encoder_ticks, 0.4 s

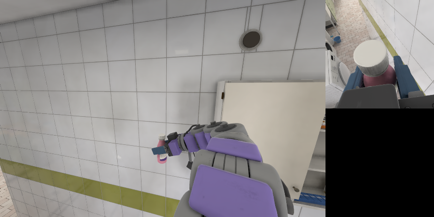R joints 74 -3 -3 25 -112 -31 87, 394 -210 854, 85 28 -45, 32 -95 1, 47. Torso joints 332. Base. Camera 41 73 1131, 74 -65 -20, -66 -75 0
2891,2015,2017,2331,779,1696,3039,47,332,0,0,2048

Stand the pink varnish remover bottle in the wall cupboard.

2886,2013,2014,2332,782,1698,3041,32,332,-82,-14,1915
